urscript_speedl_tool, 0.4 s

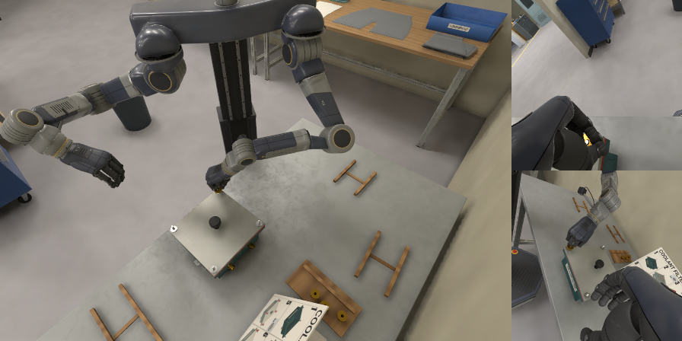R -466 593 499, -1 100 0, 100 1 -4, 40, tips 15 19 124, 21 74 126, 4 74 125, -13 75 122, -28 76 109. L -172 795 605, 2 100 1, 99 -2 -14, 0, tips 10 -42 121, 21 -33 113, 7 -45 63, -10 -43 56, -22 -42 51. Base. Camera 916, -4 76 65, 100 5 0

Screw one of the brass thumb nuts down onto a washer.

speedl(in_tool([-0.001, 0.001, 0.000, 0.00, 0.00, 0.00]), a=5) # right
rq_move(149) # right
set_thumb([0.000, 0.000, 0.000]) # right
set_index([0.000, 0.000, 0.000]) # right
set_middle([0.000, 0.000, 0.000]) # right
set_ring([0.000, 0.000, 0.000]) # right
set_little([0.000, 0.000, 0.000]) # right
speedl(in_tool([-0.001, 0.001, 0.002, 0.00, 0.00, 0.00]), a=5) # left
rq_move(255) # left
set_thumb([-0.003, -0.002, 0.001]) # left
set_index([0.005, 0.006, -0.003]) # left
set_middle([0.000, 0.000, 0.000]) # left
set_ring([0.000, 0.000, 0.000]) # left
set_little([0.000, 0.000, 0.000]) # left
set_base([0.000, 0.000, 0.000])
